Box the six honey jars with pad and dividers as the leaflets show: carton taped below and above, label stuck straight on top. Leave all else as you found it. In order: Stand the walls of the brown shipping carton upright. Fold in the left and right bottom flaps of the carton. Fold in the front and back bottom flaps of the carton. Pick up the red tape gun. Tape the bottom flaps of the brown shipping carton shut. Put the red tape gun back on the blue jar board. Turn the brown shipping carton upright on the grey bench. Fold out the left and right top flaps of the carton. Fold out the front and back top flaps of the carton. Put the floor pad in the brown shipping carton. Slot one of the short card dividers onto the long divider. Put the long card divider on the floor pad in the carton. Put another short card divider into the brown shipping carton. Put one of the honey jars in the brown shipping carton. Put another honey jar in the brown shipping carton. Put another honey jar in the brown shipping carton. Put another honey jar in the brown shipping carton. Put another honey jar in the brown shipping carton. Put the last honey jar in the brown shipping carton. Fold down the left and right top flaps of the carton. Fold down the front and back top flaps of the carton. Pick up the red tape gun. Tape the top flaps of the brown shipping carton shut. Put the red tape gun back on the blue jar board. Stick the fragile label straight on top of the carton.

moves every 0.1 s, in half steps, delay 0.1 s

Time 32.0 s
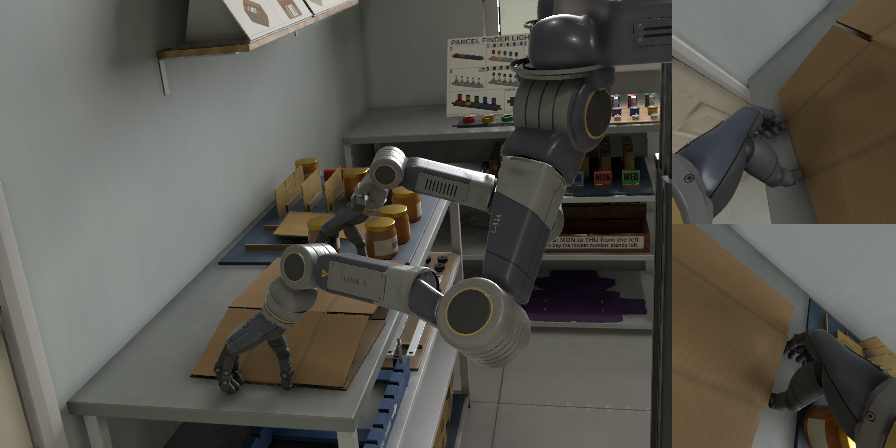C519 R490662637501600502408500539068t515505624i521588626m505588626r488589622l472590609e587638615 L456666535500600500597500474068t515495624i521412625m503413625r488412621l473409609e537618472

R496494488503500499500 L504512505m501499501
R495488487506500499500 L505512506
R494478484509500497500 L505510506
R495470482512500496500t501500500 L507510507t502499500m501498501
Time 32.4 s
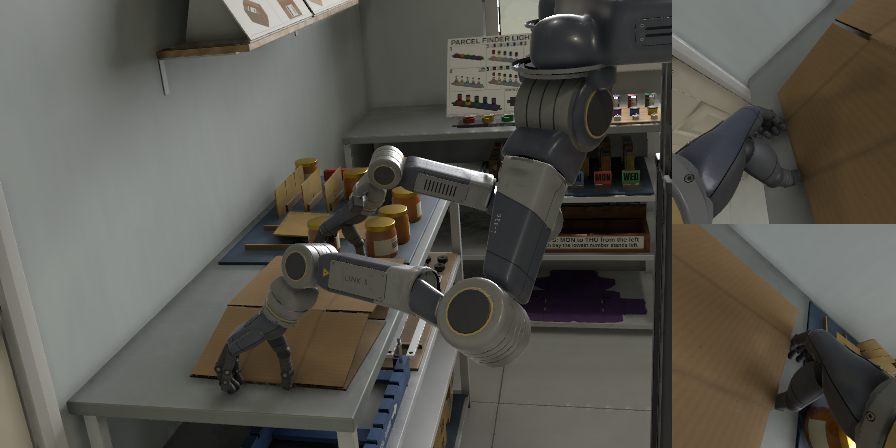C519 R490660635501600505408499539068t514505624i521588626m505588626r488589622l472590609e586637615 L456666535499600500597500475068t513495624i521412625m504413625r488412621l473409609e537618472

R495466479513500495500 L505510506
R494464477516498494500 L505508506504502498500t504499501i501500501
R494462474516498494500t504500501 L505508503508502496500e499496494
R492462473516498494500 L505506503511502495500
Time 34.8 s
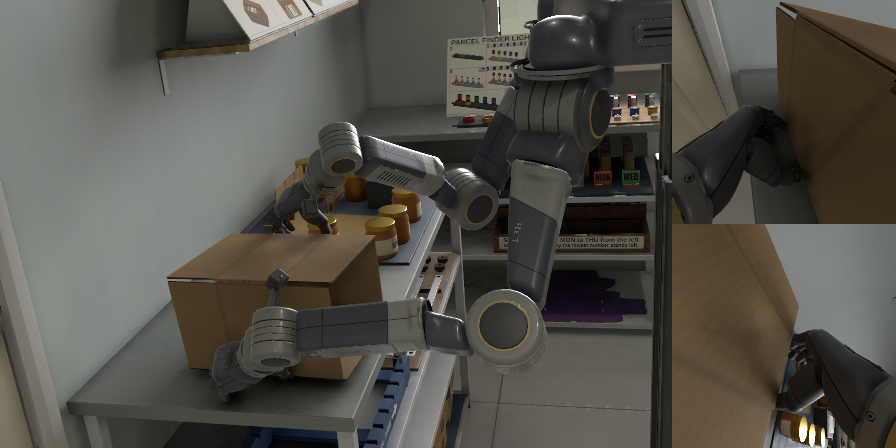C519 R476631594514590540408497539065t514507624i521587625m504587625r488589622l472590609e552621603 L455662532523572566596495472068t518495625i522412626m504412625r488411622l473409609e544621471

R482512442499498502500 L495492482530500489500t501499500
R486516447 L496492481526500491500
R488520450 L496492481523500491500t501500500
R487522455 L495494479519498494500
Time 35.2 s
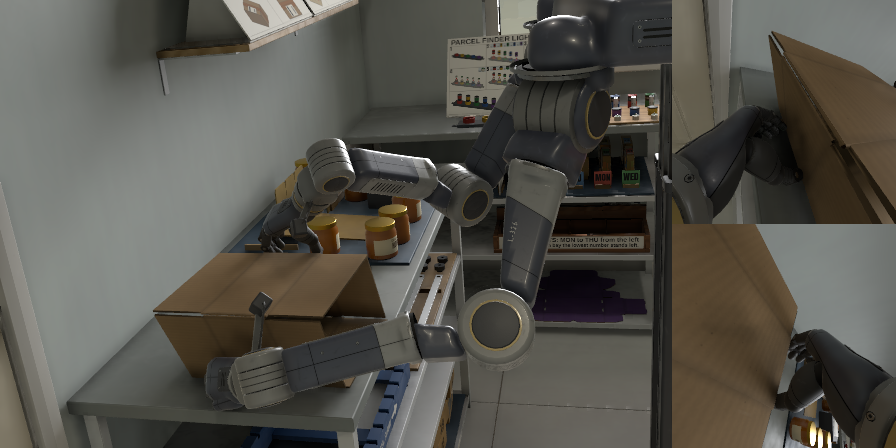C519 R472634582513591540407497538065t514507624i521587625m504587625r488589622l472590609e548617596 L454660529528553580595494471068t517494625i521411626m504412625r488411622l473409609e541621473

R488524460 L494496477515498496500t500500499
R490524464 L493496476511500495500i500501499
R491524467 L493496478507500497500
R496516481 L499496487
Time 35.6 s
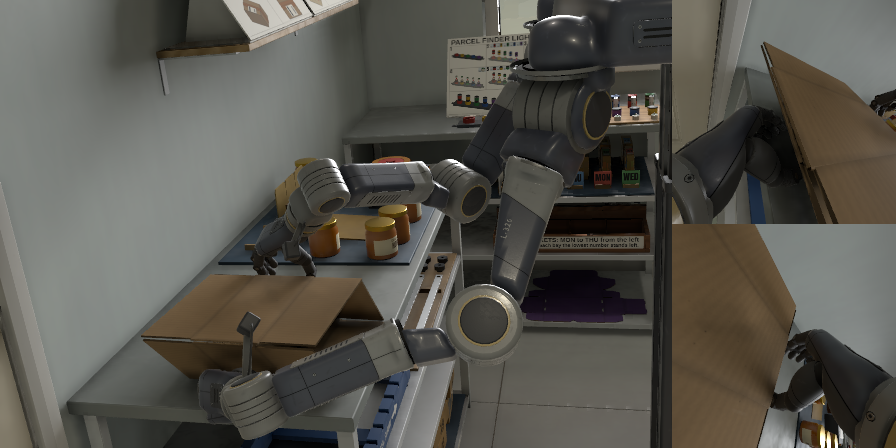C519 R469640573513591540407497538065t514507624i521587625m504587625r488589622l472590609e546613590 L452659524529543585595493470067t516494624i521412625m504412625r488411622l473409609e538619474

L502498497503500499500
R503500502
Lt500501501i500500501
R504498505 L504496505497500501500
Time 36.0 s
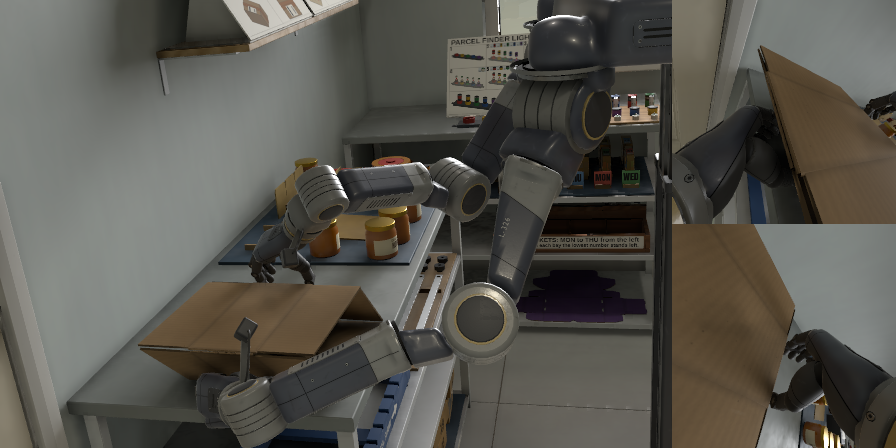C519 R468641571513591540408497538065t513507624i520587625m504587625r488589622l472590609e546612589 L452659522529542586595493471067t515494624i521412625m504412625r488411622l473409609e536619474

R509488518 L507498515494500501500
R514476536 L510500524493500503500i501500500
R516470545 L512500528488500504500
R518472548 L512500528484500506500
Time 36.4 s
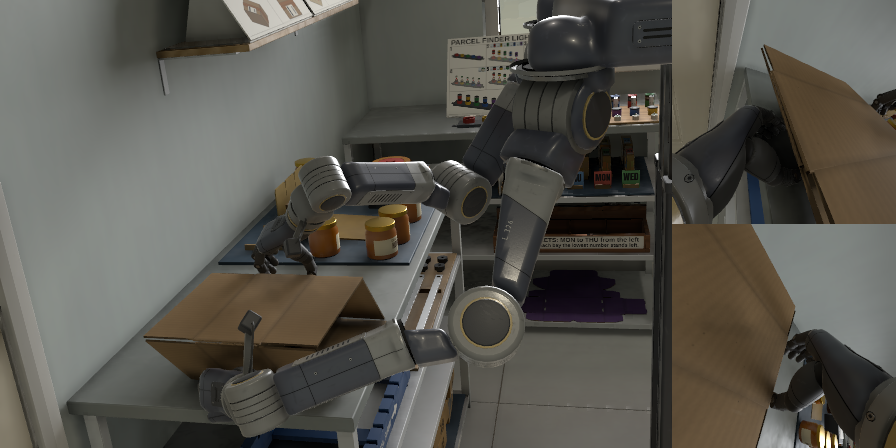C519 R470638576513591540407497538065t514507624i521587625m504587625r488589622l472590609e547614591 L453659525529546584595493471068t515495625i521412626m504412625r488411622l473409609e538620474

R518474551 L511502527481500506500e513502492
R519476554 L510504524478500507500e511498488
R523480559t501498500i500501500m500501500 L510504521477500509500
R523484562t501498501 L509502518480500508500
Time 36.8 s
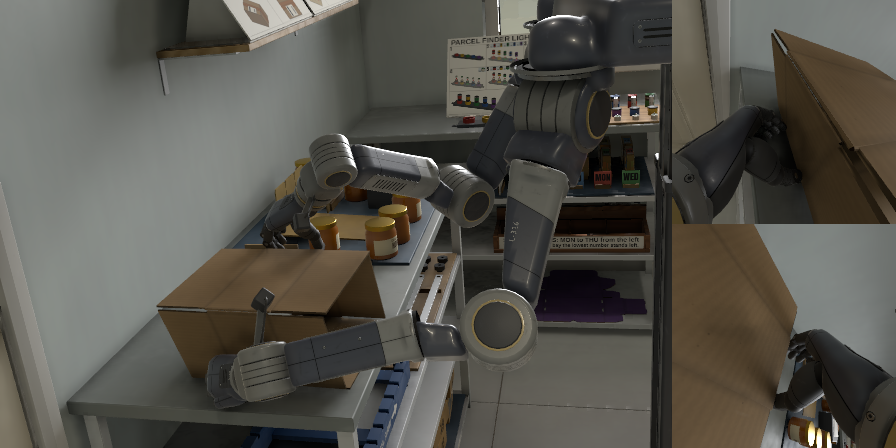C519 R473632587513591540407497538066t515507624i521587625m504587625r488589622l472590609e549618597 L454661530526560576596494472068t515495625i521412625m504412625r488411622l473409609e542621472

R515492542 L507500512488500504500
L502500504
Rt500501500 Lt500500499
hold
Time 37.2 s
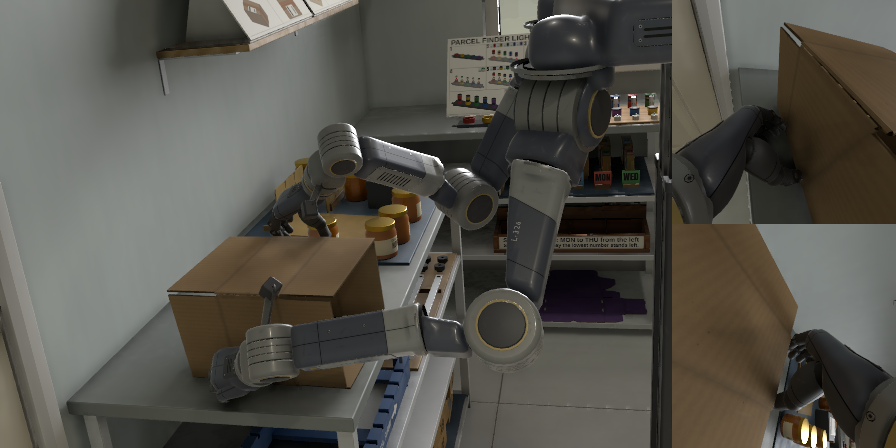C519 R476631594513591540407497538068t515505625i521588625m504588625r488589622l472590609e551621602 L455661532525566571596494472068t515495625i521412626m504412625r488411622l473409609e543621471

hold
R514496536 L504498508492500504500
R525496570 L505500511485500507500
R528500582 L505500511485500507500
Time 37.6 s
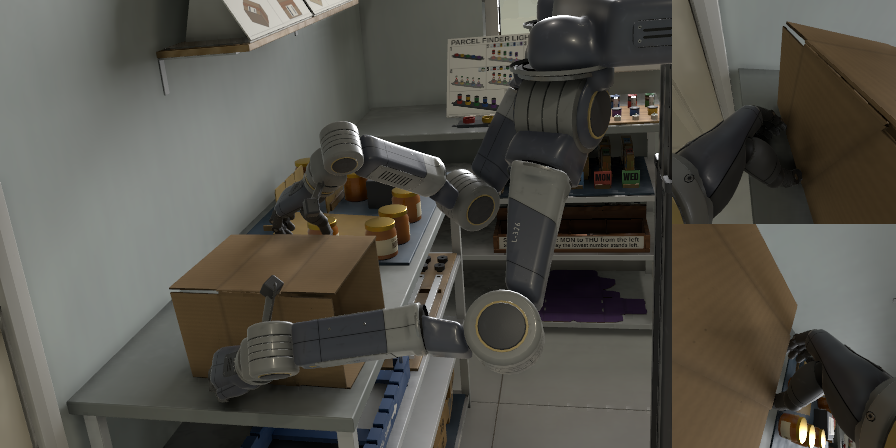C519 R477631599513591540407497538068t515506624i521588625m504588625r488589622l472590609e552622603 L455662533523569569596495473068t515495624i521412626m504412625r488411622l473409609e543621471

R526504576 L504500508488500504500
R517504546
R507500515 L502498501497500501500
hold
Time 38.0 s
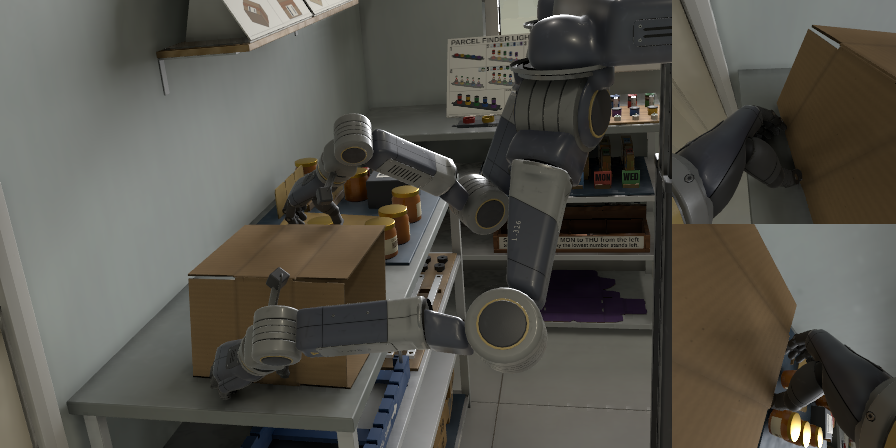C519 R482631612513591540407497538068t515506624i521588625m504588625r488589622l472590609e558627610 L455662534522574564596495473068t515495624i521412626m504412625r488411622l473409609e544621470

hold
R508498517478500507500 L501486496515496486500
R513498533457500514500 L500476493529492471500
R515500539448502515500 L499470494533490467500
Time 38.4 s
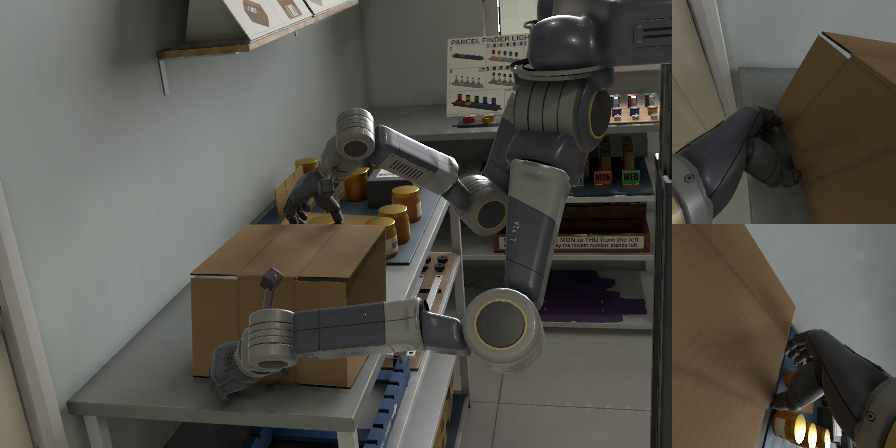C519 R482631613510595530408498538068t515506624i521588625m504588625r488589622l472590609e560628610 L455660533525568569596490475068t515495624i521412626m504412625r488411622l473409609e543620470

R512502532449504514500 L500470493534490465500
R508506520449508511500 L500472493534490465500e483490500
R505510511448510508500 L500474493534490465500
R503512507449512507500 L500472493533490467500
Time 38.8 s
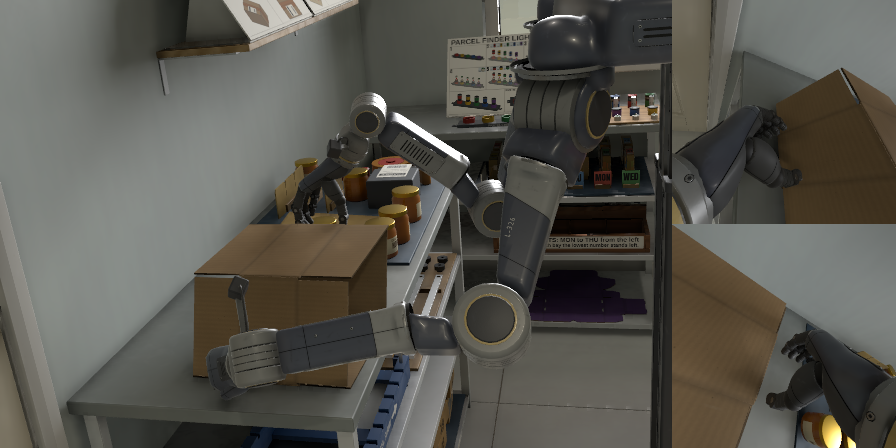C519 R484633617501600490409505542068t515506624i521588625m504588625r488589622l472590609e566631613 L455653532534539585593470477068t515495624i521412626m504412625r488411622l473409609e540619471

R503514507449512507500 L502472494534490468500
R503516507448512505500 L503472495534490468500
R503516507448512505500 L503474495531490468500
R504518505448512505500 L501484498519494479500
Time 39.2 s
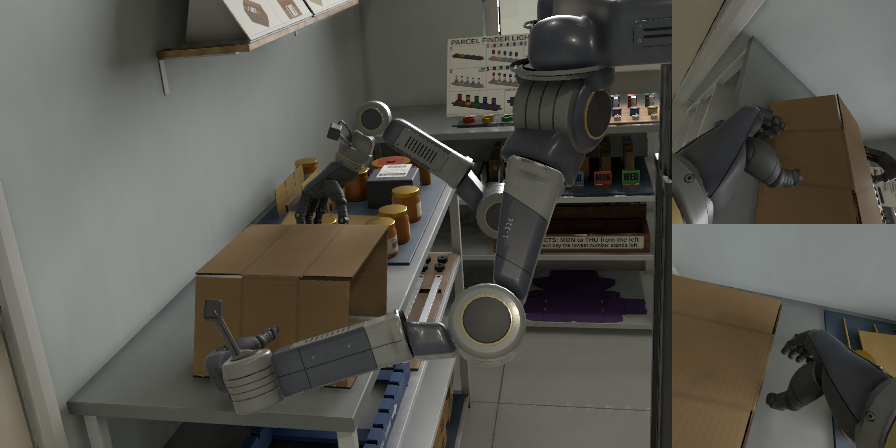C519 R483636617494588453413518545068t515506624i521588625m504588625r488589622l472590609e570633614 L455646531533507594585454474068t515495624i521412626m504412625r488411622l473409609e538619472

R503520502448512505500
R503520502449512507500
R503520502449512507500
R502518501448510505500
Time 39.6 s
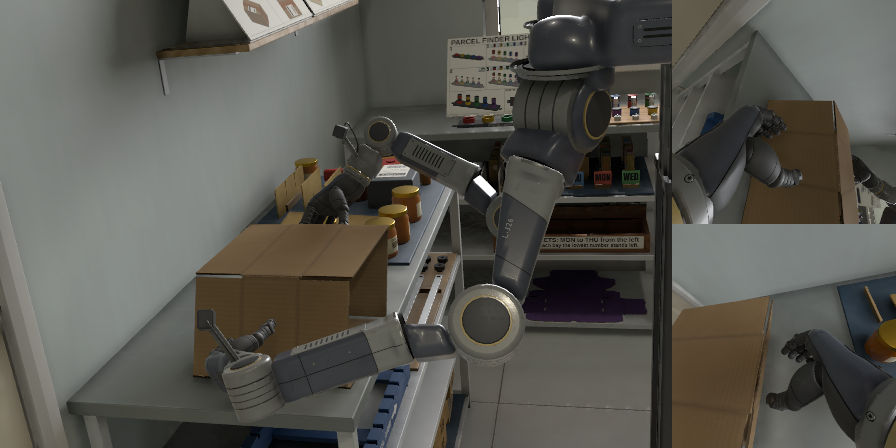C519 R483639616484563424416532543068t515506624i521588625m504588625r488589622l472590609e575635613 L455644531531500595582450473068t515495624i521412626m504412625r488411622l473409609e538620473

R502520501448510505500
R504520501449512507500
R506520499449512507500
R504522498448512505500
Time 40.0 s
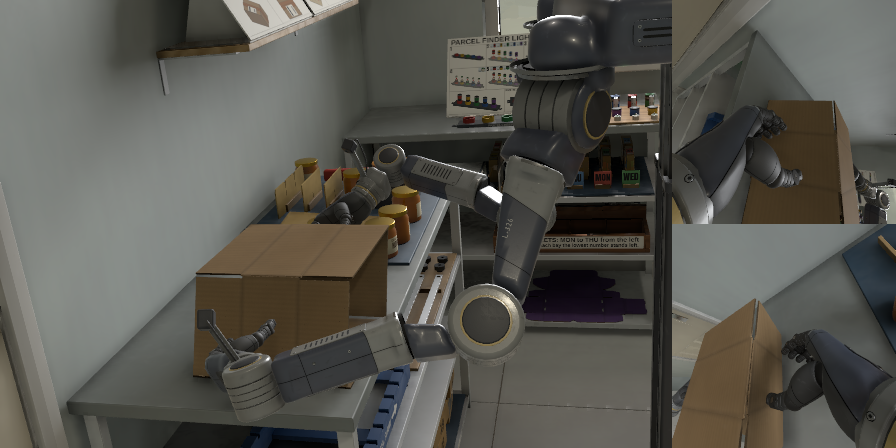C519 R483642616475527407417543535068t515506624i521588625m504588625r488589622l472590609e581637612 L455644531531500595582450473068t515495624i521412626m504412625r488411622l473409609e538620473

R502520497452512503500
R503510499472508502500
L503498499
R503498499499500502500
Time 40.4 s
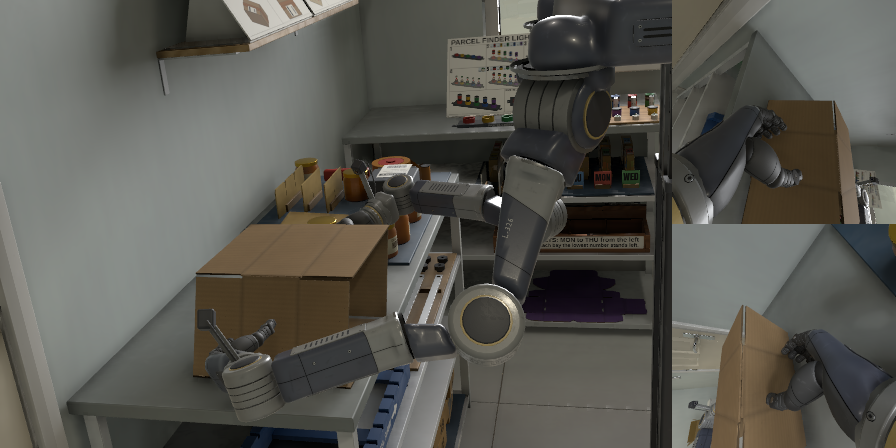C519 R483644615468500405418550528068t515506624i521588625m504588625r488589622l472590609e585638611 L455644531531500595582450473068t515495624i521412626m504412625r488411622l473409609e538620473

hold
hold
R502500501
hold
L503498502
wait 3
